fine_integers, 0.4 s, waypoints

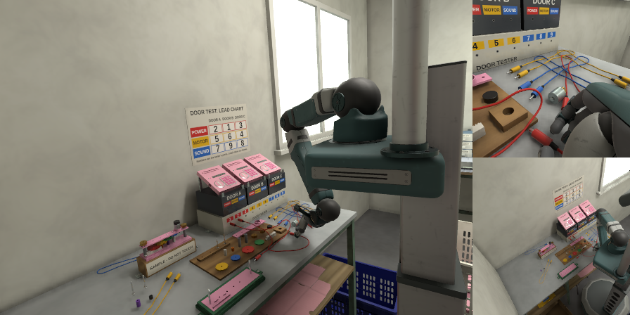R 325 -164 17, 57 13 -81, 24 -97 1, 10, tips 17 29 106, 18 65 107, 6 43 74. Camera -76 733 527, 58 -79 -18, -81 -57 -10
32506,-16428,1708,-29032,-3578,-9488,962,1748,2933,10627,1762,6468,10744,647,4322,7418

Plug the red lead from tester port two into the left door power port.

33641,-17340,-292,-29023,-3594,-9478,982,1752,2953,10647,1758,6466,10747,595,4331,7409
